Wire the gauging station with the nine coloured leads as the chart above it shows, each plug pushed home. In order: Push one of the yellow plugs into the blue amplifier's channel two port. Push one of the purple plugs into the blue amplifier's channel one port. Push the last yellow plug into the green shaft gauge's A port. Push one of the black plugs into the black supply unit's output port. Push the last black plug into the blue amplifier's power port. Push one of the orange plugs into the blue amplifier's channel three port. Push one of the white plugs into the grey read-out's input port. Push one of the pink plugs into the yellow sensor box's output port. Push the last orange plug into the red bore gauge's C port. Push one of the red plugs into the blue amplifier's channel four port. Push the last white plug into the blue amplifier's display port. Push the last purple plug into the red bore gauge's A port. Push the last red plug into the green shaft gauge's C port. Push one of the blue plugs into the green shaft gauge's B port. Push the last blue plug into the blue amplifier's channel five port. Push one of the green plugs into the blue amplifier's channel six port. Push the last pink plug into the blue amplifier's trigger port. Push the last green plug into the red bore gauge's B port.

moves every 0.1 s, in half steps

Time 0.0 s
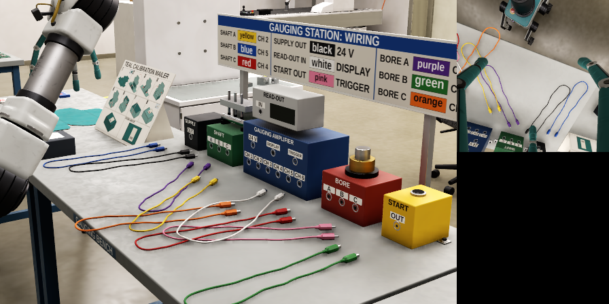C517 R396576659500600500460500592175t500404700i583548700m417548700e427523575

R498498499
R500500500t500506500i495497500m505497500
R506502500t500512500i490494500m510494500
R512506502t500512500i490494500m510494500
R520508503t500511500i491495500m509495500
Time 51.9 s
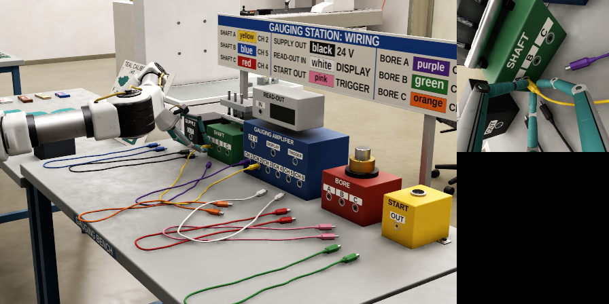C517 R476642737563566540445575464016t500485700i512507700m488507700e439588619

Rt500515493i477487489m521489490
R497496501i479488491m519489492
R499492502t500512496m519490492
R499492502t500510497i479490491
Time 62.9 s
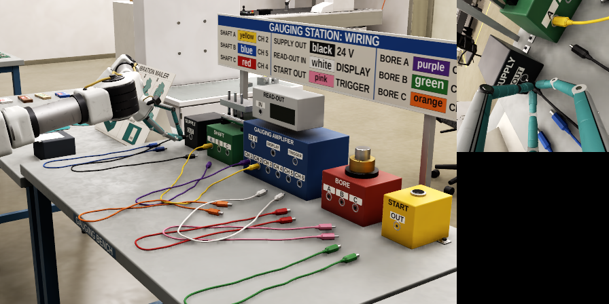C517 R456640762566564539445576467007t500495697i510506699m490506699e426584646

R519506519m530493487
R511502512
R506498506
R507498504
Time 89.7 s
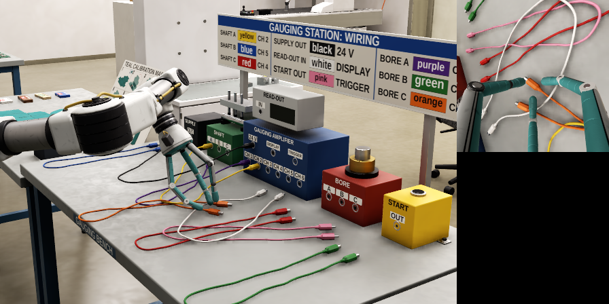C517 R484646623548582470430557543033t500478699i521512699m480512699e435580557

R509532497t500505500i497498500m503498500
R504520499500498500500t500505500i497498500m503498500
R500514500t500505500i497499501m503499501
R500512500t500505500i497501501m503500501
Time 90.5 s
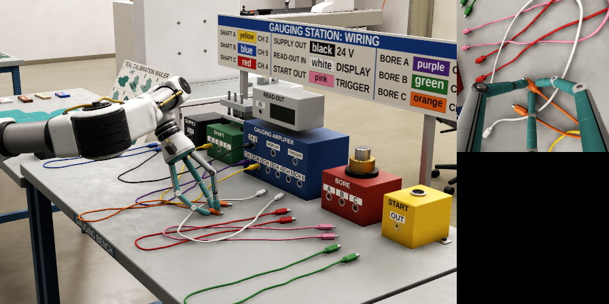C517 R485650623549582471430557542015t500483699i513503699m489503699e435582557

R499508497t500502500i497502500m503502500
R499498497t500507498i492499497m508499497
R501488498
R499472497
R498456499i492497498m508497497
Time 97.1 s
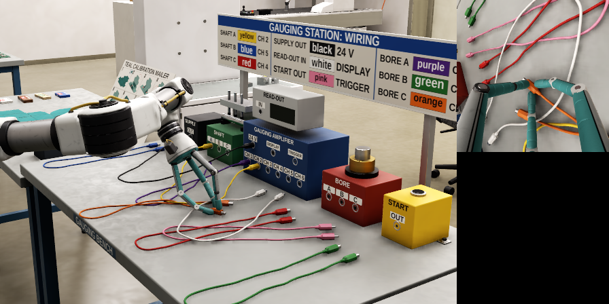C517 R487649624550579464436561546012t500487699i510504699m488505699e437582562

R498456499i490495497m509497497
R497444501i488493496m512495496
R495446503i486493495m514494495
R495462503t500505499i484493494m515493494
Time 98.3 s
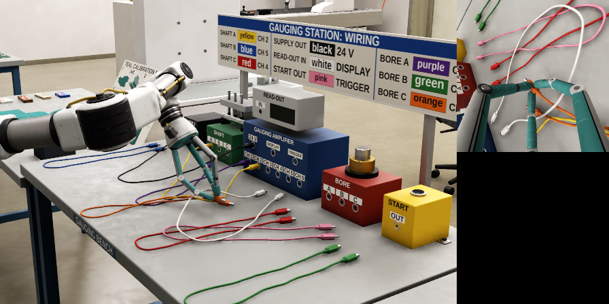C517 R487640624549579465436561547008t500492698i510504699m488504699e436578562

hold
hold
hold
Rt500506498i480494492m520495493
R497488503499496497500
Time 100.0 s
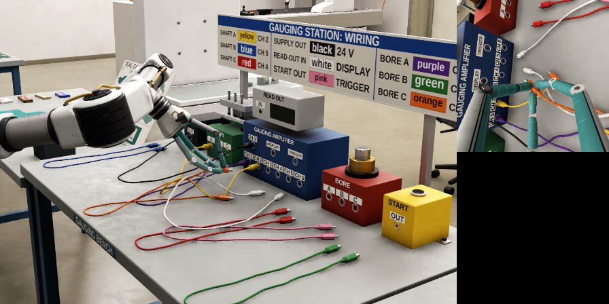C517 R492633654569572506428569498008t500493698i510505699m488506699e436577561

R560540560501448490500e500534481
R565536551499448489500i478495491
R569526546499448489500
R564514536501452490500
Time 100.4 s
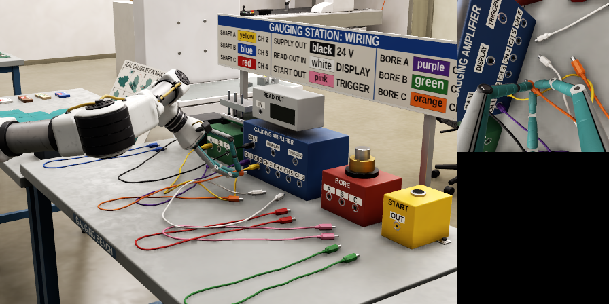C517 R502639664568569525435573478008t500492698i509505699m488506699e436582559

R554506528501458492500m521495492
R540500520502468494500i478496491
R525498513
hold
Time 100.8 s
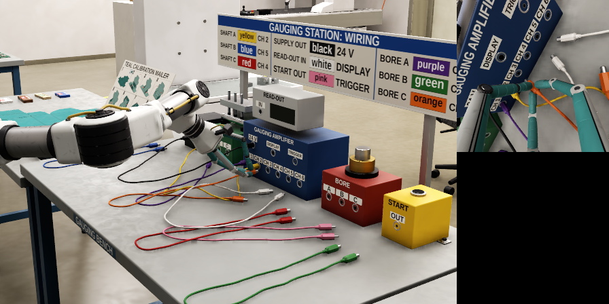C517 R509640669564567538443575466008t500493698i509505699m488506699e435585557

R505496504
hold
hold
hold
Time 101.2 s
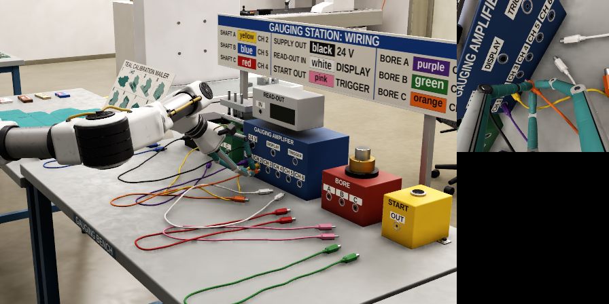C517 R511640670564566539444575466008t500493698i509505699m488506699e436586557

R501498504500502500500
R506496508
R509496511497504501500
R512498515
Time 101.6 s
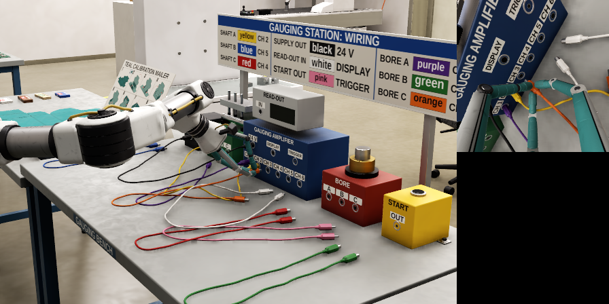C517 R512640670564566539443575466008t500493698i509505699m488506699e436586558

R519500519
R525504525
R524506523500502500500
R516504516
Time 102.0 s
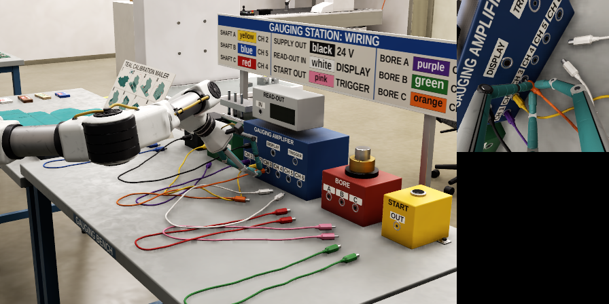C517 R515641673564567537442574466008t500493698i509505699m488506699e438586563

R509500511
R506496506
R506494506
R508494507
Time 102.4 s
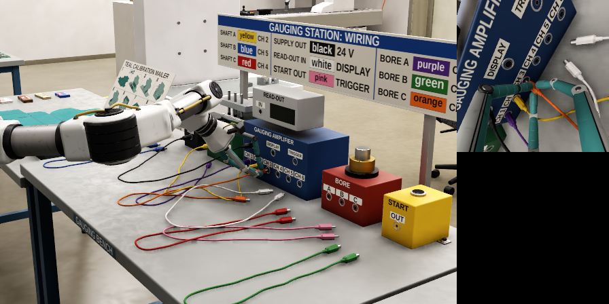C517 R517641674564567537442574466008t500494698i510507699m489508699e438586564

hold
hold
hold
R496500501e497498495
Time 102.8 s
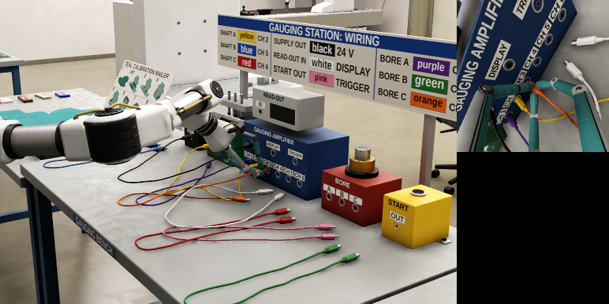C517 R517640674564567537442574466008t500495697i510507699m489509698e438586565

R487500496
R480500491
R477498488
hold
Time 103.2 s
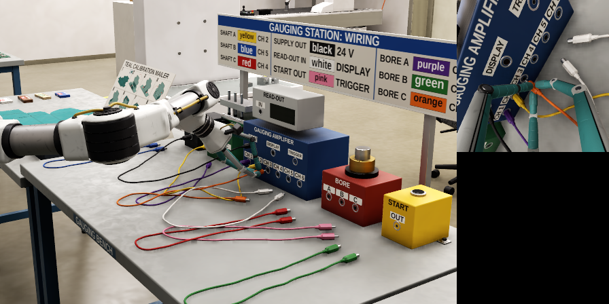C517 R515641674564567537442574467008t500494698i510506699m489508698e438585563

R487496494
hold
hold
hold
hold
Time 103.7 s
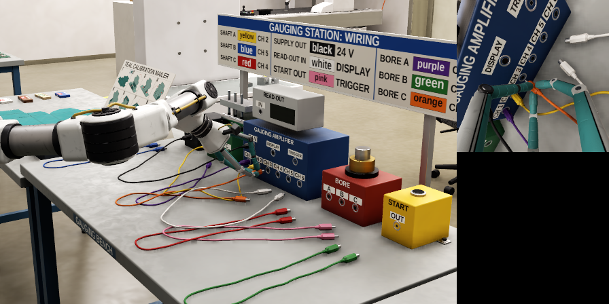C517 R514641673564567537442574467008t500494698i510506699m489508698e437585562

hold
R499494502
R502490501501502498500
R504488501
R505490504501502496500
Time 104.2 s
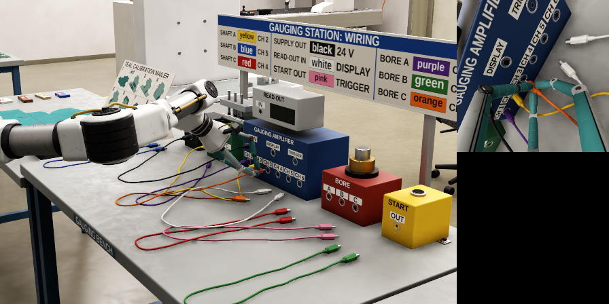C517 R514640673565566537442575467008t500494698i510506699m489508698e437585562

R506496508
R509502511501502498500
R509504511
R508502509
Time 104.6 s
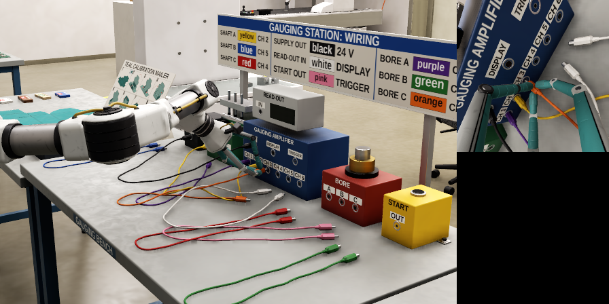C517 R516640674566566537443575468008t500494698i510506699m489508698e438585563

R506498508
R504496506
R506496506
R506496506
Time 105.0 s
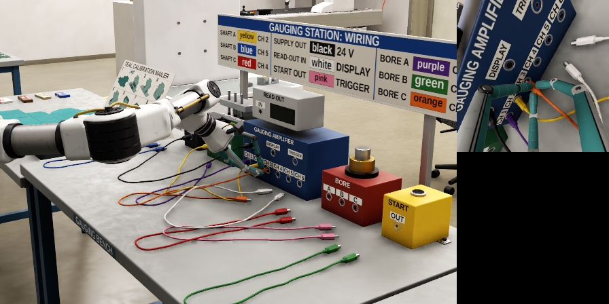C517 R517640675566566536442575468008t500494698i510506699m489508698e438586565

hold
hold
Rm520492492
hold
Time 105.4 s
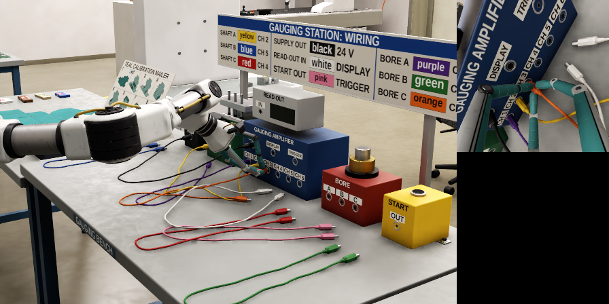C517 R518640675566566536442575468008t500494698i510506699m489508698e438586565

hold
hold
R503496505t500502499i474492489m523491490
R504496506t500503499i473492489m524490490
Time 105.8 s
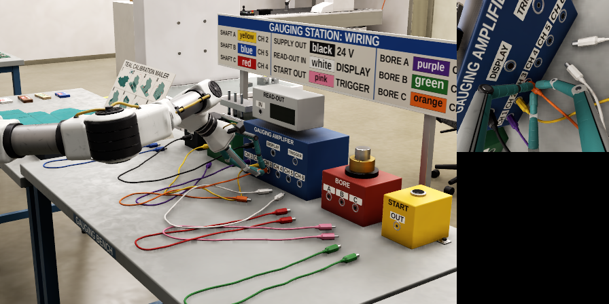C517 R518640675566566536442575468008t500494697i510506699m489508698e438586565

R506494506i474493489
R508494507i473493489
hold
R508496507
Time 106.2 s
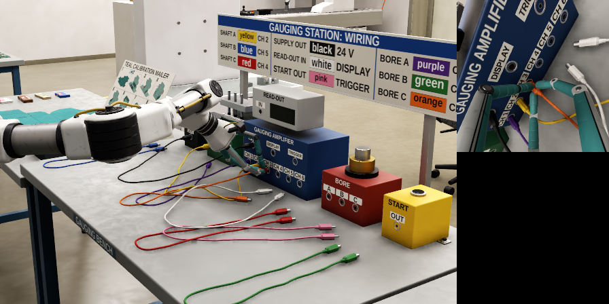C517 R518640675566566536442575468008t500495697i510507699m489509698e439586566

Rm524490490
hold
hold
R504498506501498498500i480494492m518492493
R501500504501496498500t500501500i493498498m506497498
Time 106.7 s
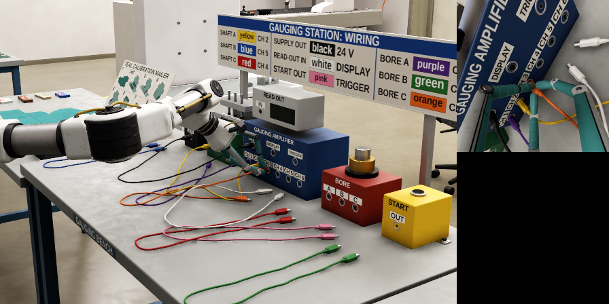C517 R518640675566566536442575468008t500496697i510508699m489509698e439586566

R497504501501494498500t500499500i501500500m499500500
R494508498502492501500t500498500i501500500m499500500
R491510497502490501500t500497500i501500500m499500500
R487510494499490502500t500497500i501501500m499501500
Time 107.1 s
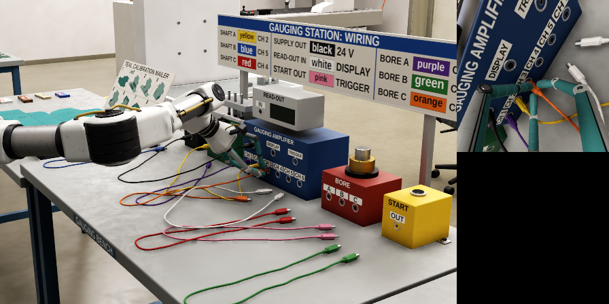C517 R518641675564566539444575466012t500494697i512508699m487510698e438587564

Rt500492501i504503500m496503500
Rt500489502i504503500m495502501
Rt500489502i503501500
Rt500491502m499499501
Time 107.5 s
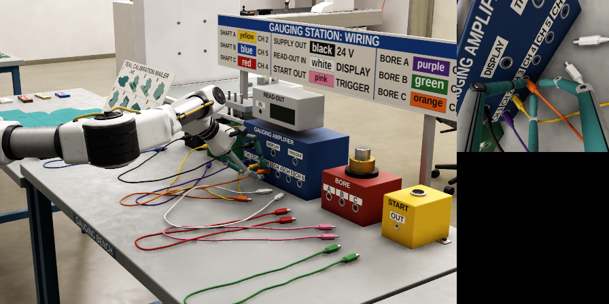C517 R517642675563567541444575464027t500480699i516510699m482512699e438587563

Rt500499500m501498500
Rt500502500
Ri499499500
Rt500505500i496497500m504497500
R499496502t500505500
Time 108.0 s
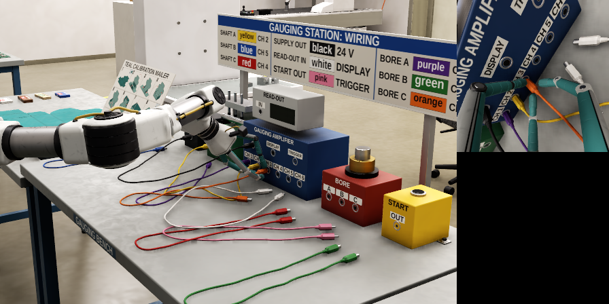C517 R517642675563567541444575464023t500482700i515509699m484509699e438587562

Rt500505500i496497500m504498500
Rt500501500i496497500m504498500
Ri496498500m504498500
Rt500504499i496498499m503498499
Rt500513496i487493494m513492494
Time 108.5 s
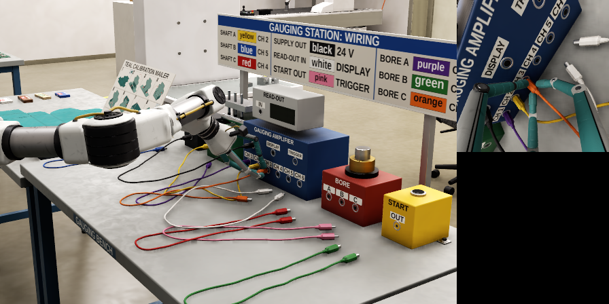C517 R517642675563567541444575464016t500485700i511506700m487507700e438587563

Rt500520493i477487489m523487489
Rt500521491i473485486m527485486
Rm527486487
Rt500518493
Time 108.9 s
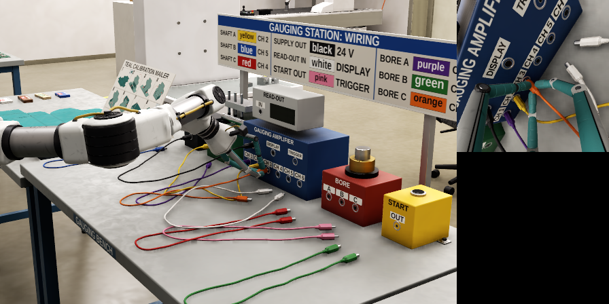C517 R517642675563566541445575464009t500491697i510505699m489506698e438587563

Rt500516494i473486487
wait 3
R497500501m528487487
R497498501
R499494502i472487486m528488487
hold
hold
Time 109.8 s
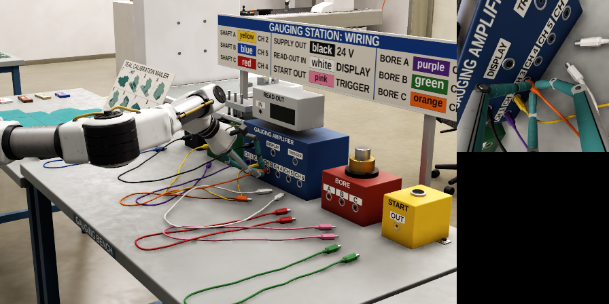C517 R517641675563566541444575464009t500491697i510505699m489506698e438587563

Rt500514495
hold
Ri471487486m529488487
hold
Rt500518493i465484481m535485482
R501496503t500519493i463484480m537484481
R503496505
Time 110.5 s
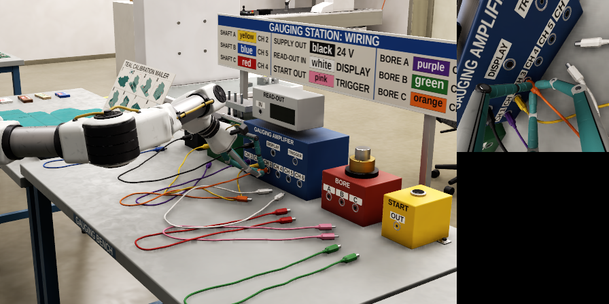C517 R517641675563566541444575464008t500493697i510506699m489507698e438587563

R504498506
R506498506i462483479m538483480
R511498510
R516498514t500516494i463483481m536484482
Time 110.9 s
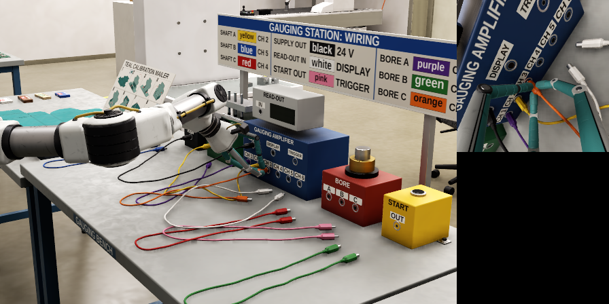C517 R518641675562567541444575464008t500494696i510507699m490508698e438587564

R522498518
R522498516e506500519
R509500509t500513495i463482480m536482481
R499500502t500517492i467477481m533476482
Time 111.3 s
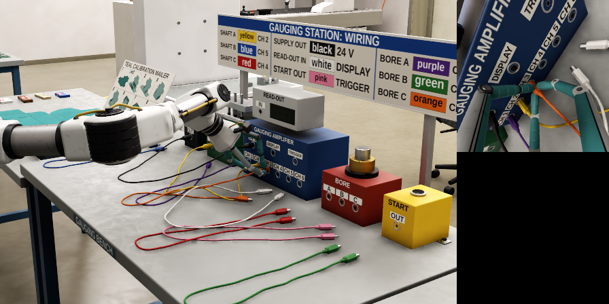C517 R519640676562567541444574464008t500497695i509509699m489511699e439587566

R494500498
R492500497
Ri467485483m534481482
Rt500512495i469489485m530486484
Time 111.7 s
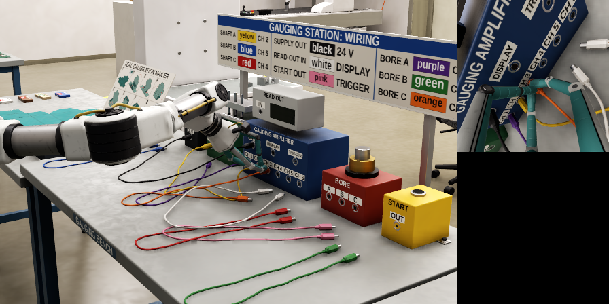C517 R519640676563566541445575464000t500502692i507496696m492501697e438586565

hold
Rt500485507i502509503m497505502
Ri498507503
Rt500485506i505509502m496506502
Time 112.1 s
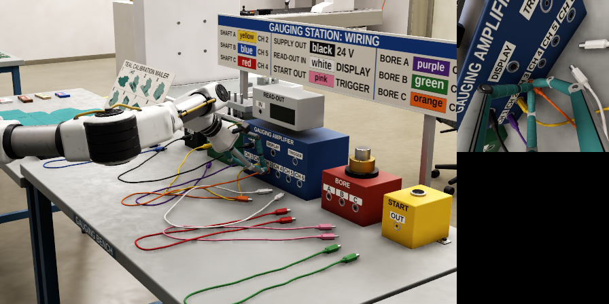C517 R519640676563566541444575464007t500490698i509501699m490503698e438586564

Rt500486503i507510501m493507501
Rt500487500i515514500m487511501
Rt500486500i516514500m484513500
Rt500488501i509506500m491506500
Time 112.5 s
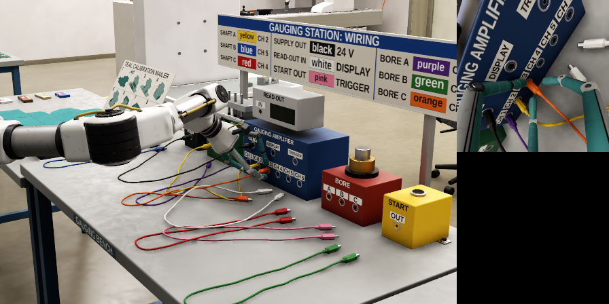C517 R519641675562567541444575464040t500479698i525516699m475515699e438587564

Rt500489501i502500500m498501500
Rt500488502
Rt500487502
R497494501t500487503
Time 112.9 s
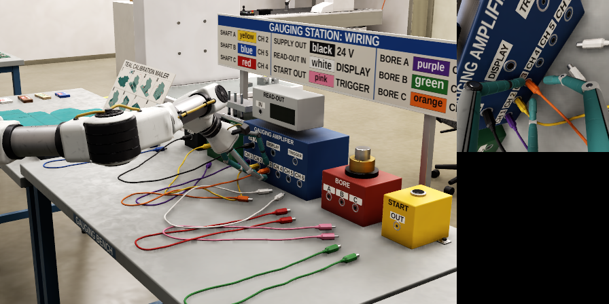C517 R518641675562567541444574464040t500477698i525514699m476514699e438587564

R494486500t500486503m500500501
R489478496t500485503
R482462492499504502500
R473448487498508506500t500487502
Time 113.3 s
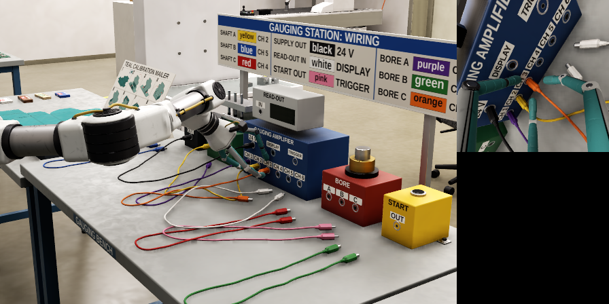C517 R516638674562567540443574464047t500467700i525514699m475514700e438586563

R465444473496516511500m500500499
R459452459493522515500t500497501
R469476441492526518500t500508499
R483502431492528518500t500510499e492482487
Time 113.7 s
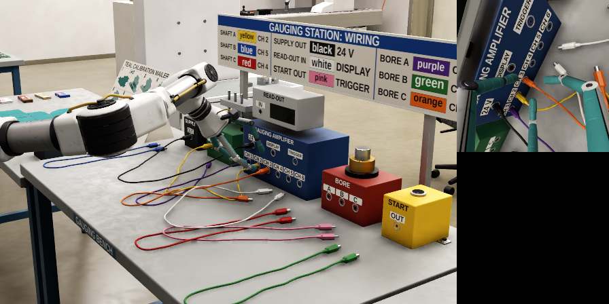C517 R511632667561573531434568469048t500466700i525514699m476514699e436581561

R497526432491528520500t500508498e496494492
R504540442491528520500t500504499
R504538461492524518500
R503530478493520515500
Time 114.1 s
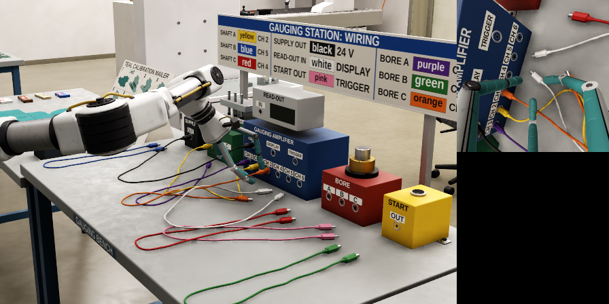C517 R512639657556580519423559477044t500472699i525514699m476514699e436580561

R499514489495514509500
hold
hold
R497498501
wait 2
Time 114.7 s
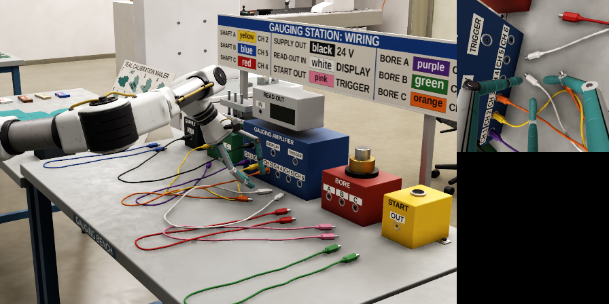C517 R512641655555582515420557480044t500472699i525514699m476514699e437580563

hold
R503500503t500501500i499500500m501500500
R511502506t500507500i494497500m506497500
R516504508500502500500t500502500i499500500m501500500
R518508508t500507498i490494497m510494497
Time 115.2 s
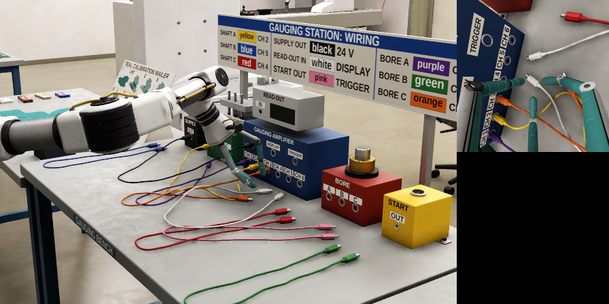C517 R514641656555582514420557480035t500477699i521512699m479512699e437580564

R516512508498502499500t500501500i499499500m501499500
R516516508t500503501i498498501m502498501
R513522506t500501502i499499502m500499502
R509528505t500504501m503498501
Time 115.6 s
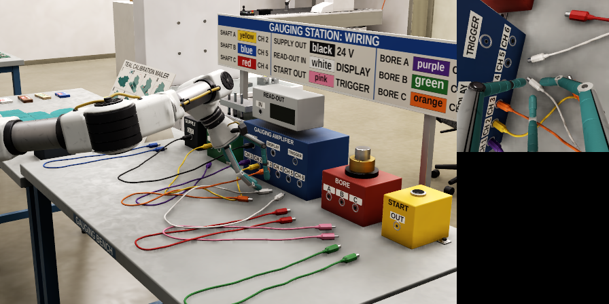C517 R517644657555583513420556480029t500479700i518510699m482510699e438582567

R504532501t500509497i489494496m511494496
R499532502t500520493i476487490m524487490
R497524501t500499501i501501501m499501501
R496516501t500492503
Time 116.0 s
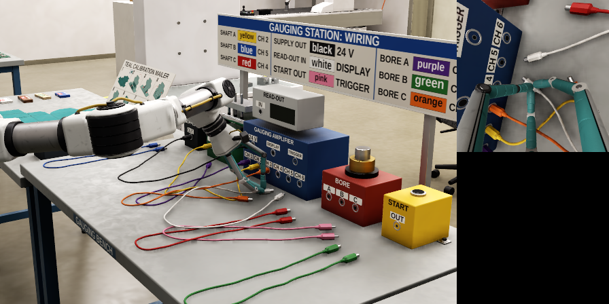C517 R517649657555582513420557480005t500493696i510501696m491501696e439584567

Rt500487504i507509504m492509504
Rt500496501i505507502m495506502
Rm495507502
Rt500501500i505507502m494507502
Rm494508503
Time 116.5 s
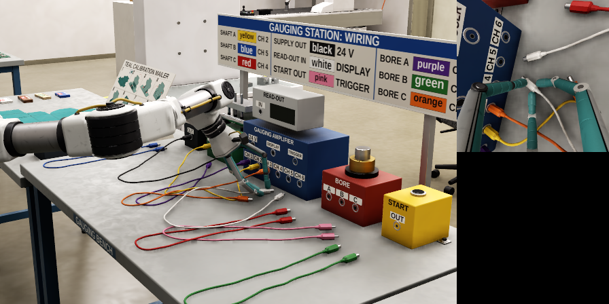C517 R517649657555582514420557480019t500482700i513506698m487506698e439584567

Ri505508503m493509503
Rt500503499i501505502m498505502
R498508499t500506499i497501501m502501501
R498510499t500505500i497500501m503500501
Rt500499501i496500501m504500501
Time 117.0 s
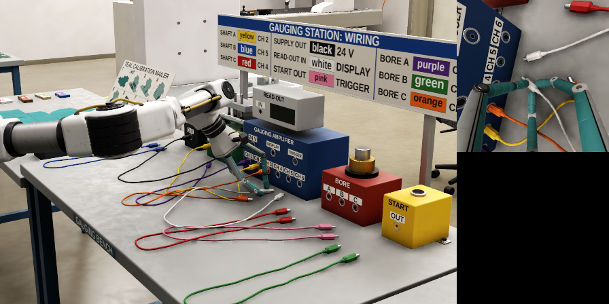C517 R517649657556582514420557480015t500485700i512505699m488505699e439584567

Rt500502500i497500500m502501500
Rt500509497i490497497m509497497
hold
R498502499i490497497m509497497
R498492499
R498476499
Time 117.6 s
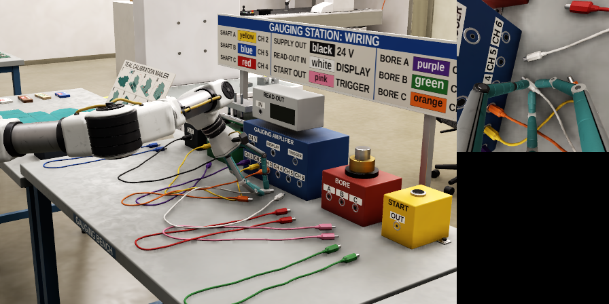C517 R517649657556582514420557480013t500486699i511505699m489505699e439584567

R498458499
R497446501t500507498i489495496m511495496
R496442501t500506498i487495495m513495495
R495458503t500507498i486494495m514494495
